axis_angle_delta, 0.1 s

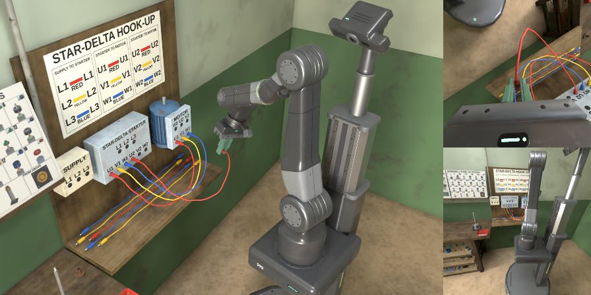R -6 -404 999, 24 -25 -94, 93 -22 30, 11. Base. Camera 939 465 1903, -60 -56 -57, -68 73 0

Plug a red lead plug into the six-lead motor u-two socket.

position: -1.2 -2.8 4.8; rotation: -0.49 0.59 0.64 11.7; gripper: 0.0
